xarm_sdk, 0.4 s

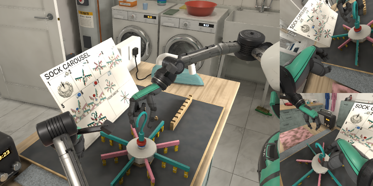R 490 -23 139, -25 50 -83, 89 46 1, 21, tips 15 22 125, 15 72 126, 7 45 70, -10 41 61, -22 40 55. L 579 188 132, 0 0 -100, -61 79 0, 24, tips 15 -27 124, 23 -67 125, 6 -66 126, -10 -40 66, -22 -39 60. Base. Camera 201 556 648, 39 -76 -52, -89 -46 0
right.set_servo_cartesian([490.3, -23.1, 139.0, 179.2, -34.1, 118.1])
right.set_gripper_position(186)
right.move_thumb(15.4, 22.1, 124.9)
right.move_index(14.9, 71.6, 125.5)
right.move_middle(6.7, 44.6, 69.6)
right.move_ring(-10.2, 41.2, 60.8)
right.move_little(-21.6, 39.7, 55.3)
left.set_servo_cartesian([578.6, 187.9, 132.2, -179.8, 0.1, -142.4])
left.set_gripper_position(216)
left.move_thumb(14.6, -27.3, 124.3)
left.move_index(23.3, -67.0, 125.3)
left.move_middle(6.0, -66.5, 125.7)
left.move_ring(-10.0, -40.2, 66.0)
left.move_little(-21.5, -38.8, 59.8)
base.move(0.0, 0.0, 0.0)

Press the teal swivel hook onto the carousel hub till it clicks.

right.set_servo_cartesian([478.8, -53.2, 157.9, 179.8, -28.0, 117.7])
right.set_gripper_position(194)
right.move_thumb(15.6, 21.5, 124.9)
right.move_index(15.2, 72.2, 125.6)
right.move_middle(5.7, 44.6, 72.7)
right.move_ring(-10.2, 40.7, 65.2)
right.move_little(-21.2, 38.6, 59.0)
left.set_gripper_position(214)
left.move_thumb(14.7, -27.6, 124.3)
left.move_index(23.3, -67.0, 125.2)
left.move_ring(-10.1, -40.1, 65.6)
left.move_little(-21.6, -38.8, 59.5)
